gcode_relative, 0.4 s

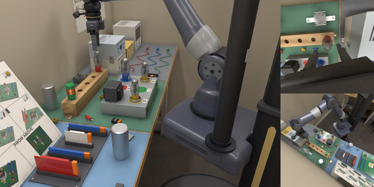R 628 111 189, 1 1 -100, 71 -70 0, 56. Base. Camera -297 705 517, 64 -60 -48, -69 -72 -2

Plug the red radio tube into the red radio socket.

G91 G1 X-0.6 Y0.2 Z-46.4
